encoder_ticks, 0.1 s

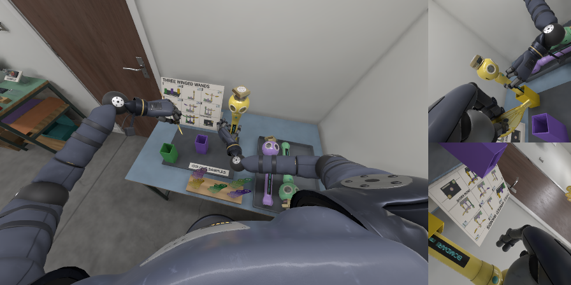R joints 25 42 -74 101 -61 -67 21, 548 -235 250, 75 -66 0, 66 75 1, 70, tips 15 4 124, 24 90 126, 7 89 126, -10 40 65, -22 40 59. L joints 50 29 -50 87 92 -62 -61, 560 26 340, 20 -30 -93, 7 95 -29, 0, tips 16 -42 124, 21 -52 126, 4 -50 123, -12 -47 122, -28 -50 109. Torso joints 872. Base. Head -16 57. Camera 117 -19 810, 52 -15 -84, -28 -96 0
2333,2527,1207,3199,1352,1286,2292,70,15,4,124,24,90,126,7,89,126,-10,40,65,-22,40,59,2622,2381,1481,3042,3091,1345,1359,0,16,-42,124,21,-52,126,4,-50,123,-12,-47,122,-28,-50,109,872,0,0,2048,1866,2697

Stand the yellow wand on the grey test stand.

2328,2536,1198,3211,1338,1294,2299,70,15,5,124,23,89,126,7,89,126,-10,40,66,-22,39,59,2622,2381,1481,3042,3091,1345,1359,0,17,-71,108,19,-28,112,5,-45,121,-11,-41,119,-28,-51,109,873,0,0,2048,1866,2697
